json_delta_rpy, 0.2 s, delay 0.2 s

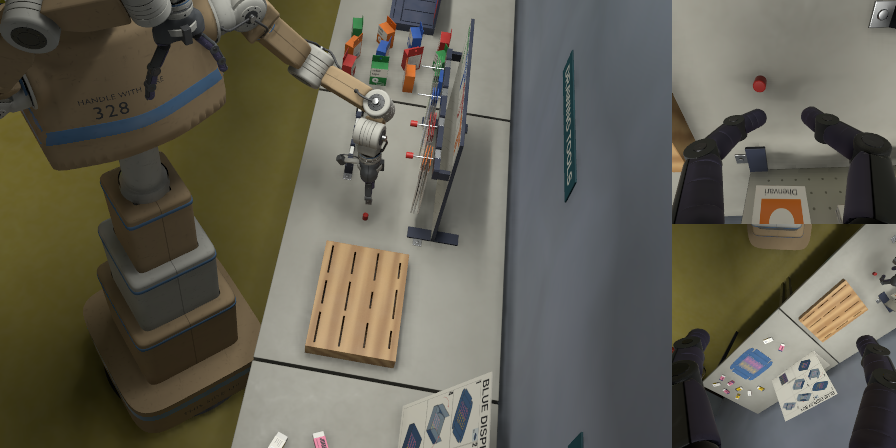R 254 49 702, 9 0 -100, 0 100 0, 126, tips 0 -74 146, 0 74 147. L 285 519 84, 6 10 -99, -75 66 2, 30, tips 0 23 146, 0 -23 147. Base. Camera 1230 -344 1729, -45 36 -82, 54 84 7

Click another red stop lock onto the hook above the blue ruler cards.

{"right": {"position": {"x": -0.9, "y": -0.2, "z": 0.2}}, "left": {"position": {"x": 1.4, "y": -1.2, "z": -0.7}, "rotation": {"roll": -0.5, "pitch": 0.3, "yaw": 0.1}}}
